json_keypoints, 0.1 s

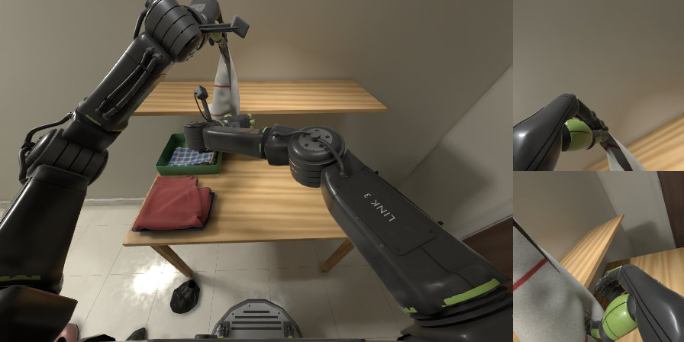R 675 68 367, 92 11 -37, 11 -99 0, 44, tips 15 17 124, 21 76 125, 4 76 126, -13 76 121, -27 78 109. L 669 94 593, 76 -12 -64, -65 0 -76, 0, tips 17 -42 126, 23 -52 126, 8 -49 126, -13 -47 122, -28 -49 109. Base. Head 0 46. Camera 106 2 681, 69 0 -72, 0 -100 0
{"right": {"points": [563.8, 55.5, 411.6, 671.0, 99.8, 367.2, 678.1, 36.5, 367.0], "thumb": [14.8, 17.4, 124.3], "index": [21.3, 76.5, 125.4], "middle": [3.9, 75.9, 125.5], "ring": [-12.7, 76.3, 121.2], "little": [-27.4, 78.5, 108.9]}, "left": {"points": [578.1, 108.0, 670.2, 662.5, 93.8, 585.5, 675.4, 93.7, 600.8], "thumb": [17.0, -42.5, 125.6], "index": [22.6, -52.3, 126.2], "middle": [8.0, -49.2, 126.4], "ring": [-12.9, -46.9, 121.9], "little": [-27.9, -49.2, 109.4]}, "base": [0.0, 0.0, 0.000], "head": [-0.001, 0.800]}

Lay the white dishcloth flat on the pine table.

{"right": {"points": [562.3, 60.2, 412.3, 669.5, 104.4, 367.9, 676.6, 41.1, 367.6], "thumb": [14.7, 17.6, 124.3], "middle": [4.3, 75.5, 125.6], "little": [-27.3, 78.5, 108.9]}, "left": {"points": [578.1, 107.9, 670.3, 662.5, 93.7, 585.6, 675.4, 93.6, 600.8], "thumb": [18.5, -74.9, 110.8], "index": [19.0, -32.8, 118.2], "middle": [5.4, -39.1, 120.5], "ring": [-12.8, -47.3, 121.5], "little": [-27.7, -49.4, 109.4]}, "base": [-0.2, 0.0, 0.000]}
